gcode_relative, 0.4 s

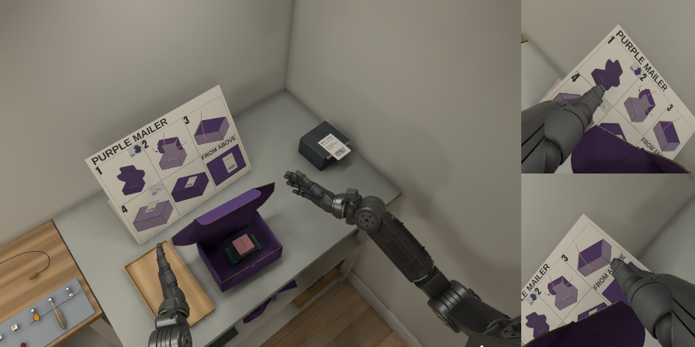R 608 -98 207, 30 95 -7, 92 -30 -25, 25, tips 47 87 62, 22 121 82, 4 129 86, -15 121 83, -33 103 72. L 592 187 208, 44 -89 -7, -86 -45 26, 23, tips 45 -88 62, 22 -118 84, 4 -129 85, -15 -121 82, -34 -103 71. Base. Camera 202 247 1101, 47 -30 -83, -50 -86 2

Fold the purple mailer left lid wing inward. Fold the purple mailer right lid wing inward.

T1 G91 G1 X68.2 Y17.3 Z-6.9 A0.1 B-0.8 C3.2 S24.9
T1 M100 (ring) -0.1 1.0 -0.7
T2 G91 G1 X72.1 Y-11.9 Z-7.5 A0.1 B-0.4 C-6.3 S23.9
T2 M100 (thumb) 0.9 0.1 0.0
